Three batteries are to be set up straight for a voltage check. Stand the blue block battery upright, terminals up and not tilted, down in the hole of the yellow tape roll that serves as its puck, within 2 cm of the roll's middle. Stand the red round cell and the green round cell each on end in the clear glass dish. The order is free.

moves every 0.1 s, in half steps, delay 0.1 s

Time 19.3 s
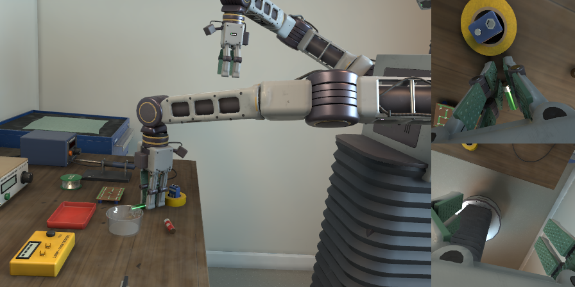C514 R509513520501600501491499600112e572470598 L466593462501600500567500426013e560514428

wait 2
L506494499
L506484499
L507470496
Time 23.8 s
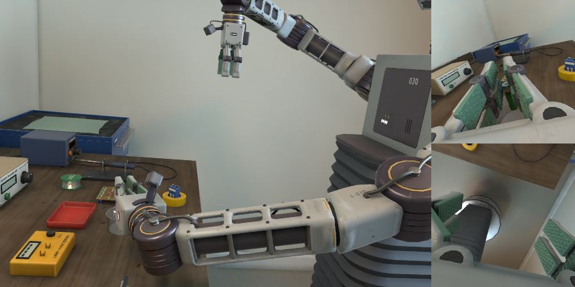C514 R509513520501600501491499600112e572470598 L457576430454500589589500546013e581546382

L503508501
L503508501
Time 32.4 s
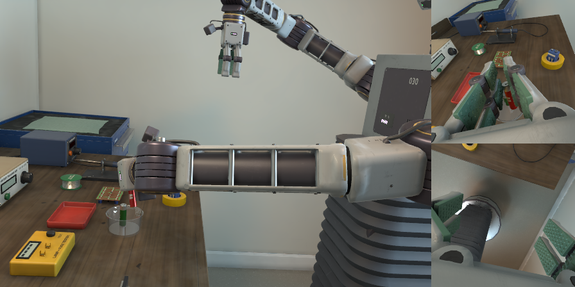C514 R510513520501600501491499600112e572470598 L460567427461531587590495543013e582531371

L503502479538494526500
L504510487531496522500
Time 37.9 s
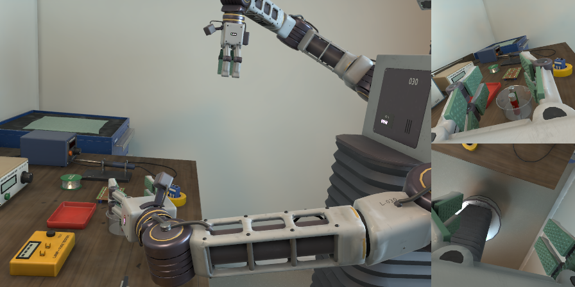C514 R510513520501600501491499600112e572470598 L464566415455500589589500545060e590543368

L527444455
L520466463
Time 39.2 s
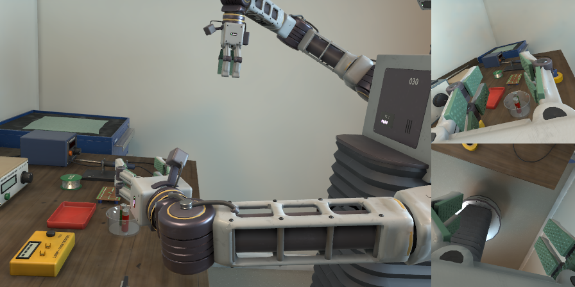C514 R510513520501600501491499600112e572470598 L469556405455500589589500545060e595539362

hold
hold
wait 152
done
